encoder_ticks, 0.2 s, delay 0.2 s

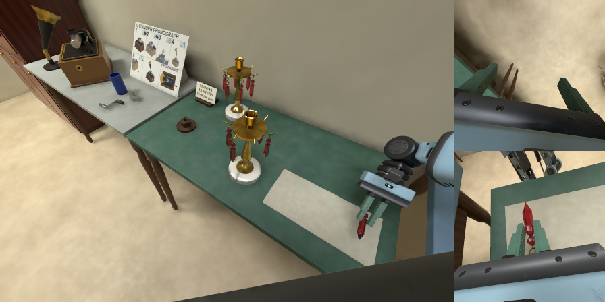R joints 104 71 -115 82 129 -87 43, 331 -427 61, -53 51 -68, 69 72 1, 16. L joints 137 78 -94 113 -78 106 -143, 399 420 329, 0 0 -100, 0 100 0, 110. Torso joints 436. Base. Camera 175 -12 585, 66 -10 -75, -15 -99 0
3226,2853,739,2986,3517,1054,2533,16,3605,2937,980,3334,1163,3250,416,110,436,0,0,2048

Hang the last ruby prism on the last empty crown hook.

3353,2843,743,3201,3348,1113,2696,12,3603,2937,979,3334,1162,3248,416,110,436,0,0,2048
